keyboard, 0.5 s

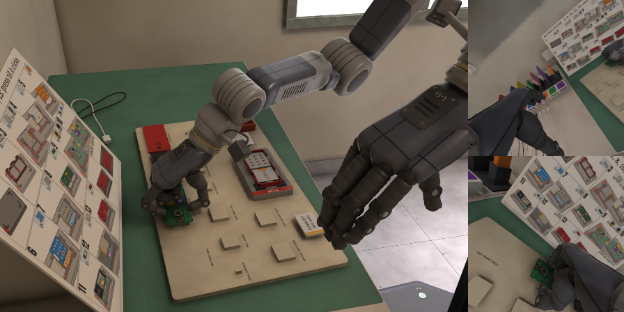R -97 532 636, 0 100 1, -96 0 -28, 23, tips 16 20 106, 16 74 108, 6 44 66, -10 42 59, -22 41 54. L 149 300 364, 0 100 0, 96 0 27, 96, tips 15 12 123, 21 -106 124, 4 -106 125, -13 -107 122, -28 -104 102. Base. Camera 1350, 0 54 84, 100 0 0

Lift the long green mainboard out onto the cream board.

R> f5 z2 thumb 0 -4 1 index 0 5 1
